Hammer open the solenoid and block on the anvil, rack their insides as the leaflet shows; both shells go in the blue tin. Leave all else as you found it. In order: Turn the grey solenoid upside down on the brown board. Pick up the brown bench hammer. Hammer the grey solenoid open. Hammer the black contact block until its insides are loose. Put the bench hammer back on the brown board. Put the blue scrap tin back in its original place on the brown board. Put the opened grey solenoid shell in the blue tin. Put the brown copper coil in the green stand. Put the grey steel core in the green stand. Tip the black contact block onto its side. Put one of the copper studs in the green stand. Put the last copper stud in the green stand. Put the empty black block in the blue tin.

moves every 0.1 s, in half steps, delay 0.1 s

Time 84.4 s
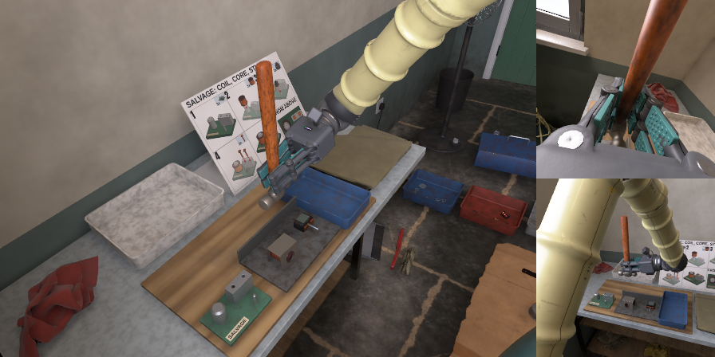C539 R492608391431525432429500571017e576509357

R498392499498506504500
R499446502
R499484502499502502500
R499498502
hold
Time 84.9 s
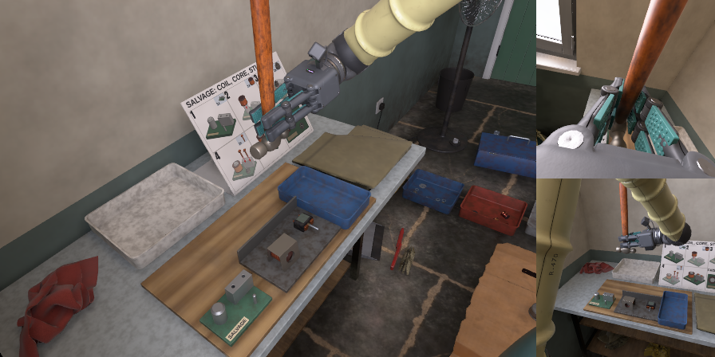C539 R492583390427524435433500575017e584499344

R500514500500500500515
R500592500500498500512
R500676500
R499718502498498499500
R500706500501492498500
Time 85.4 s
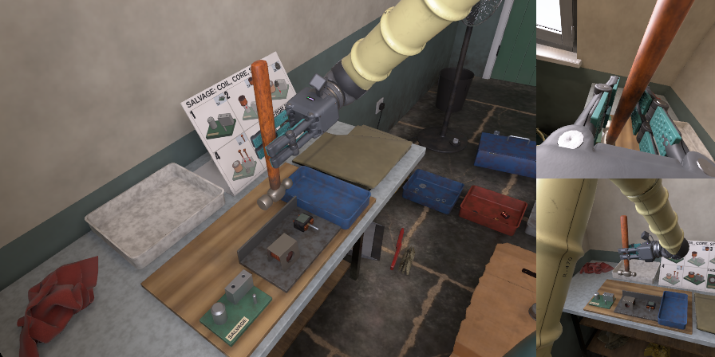C539 R492597390428524435433500574029e578506354

R504684495503486497500
R502640495503486497500
R501592498502488496500
R503542499503492497500
R501510498
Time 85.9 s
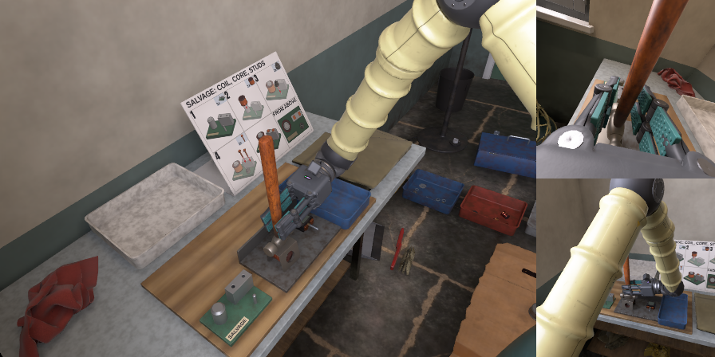C539 R492647390435524428425501567029e563532376

hold
hold
R500500500
hold
hold
R500500500500500500471
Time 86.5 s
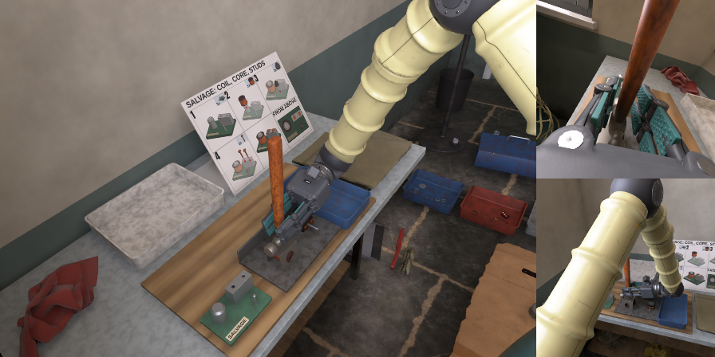C539 R492648390436526427425500566029e562532377

hold
hold
hold
hold
hold
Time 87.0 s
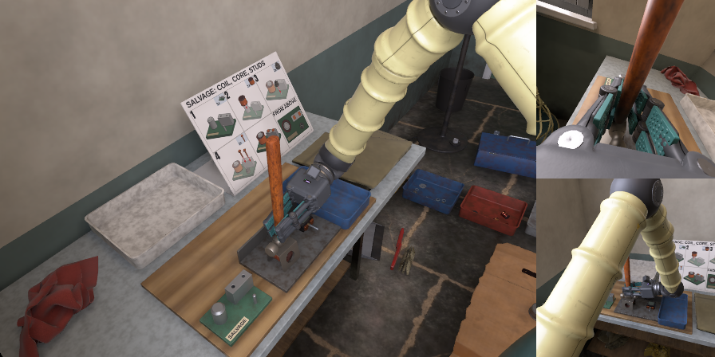C539 R492648390436525427425500566020e562532377

R500460500
R498412499500502500500
R498354499500506500500e547410434
R498314499500508500500e564396412
R498298504500510500500
